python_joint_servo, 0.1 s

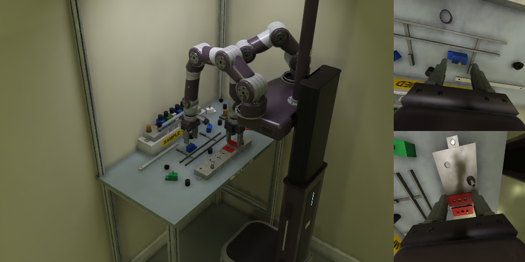R joints -46 41 64 76 -15 0 -30, 255 10 53, -1 -1 -100, -100 0 1, 57. L joints -5 55 34 83 0 7 5, 424 156 74, 1 0 -100, -1 100 0, 56. Torso joints 931. Base. Camera -790 1575 1382, 53 -64 -56, -77 -64 0
right.servo_j([-0.796, 0.723, 1.114, 1.321, -0.254, -0.005, -0.523])
right.gripper.move(0.057)
left.servo_j([-0.091, 0.964, 0.595, 1.444, 0.007, 0.129, 0.091])
left.gripper.move(0.056)
torso.move(0.931)
base.move(0.000, 0.000, 0.000)

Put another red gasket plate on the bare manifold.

right.servo_j([-0.795, 0.735, 1.117, 1.304, -0.254, -0.004, -0.524])
right.gripper.move(0.047)
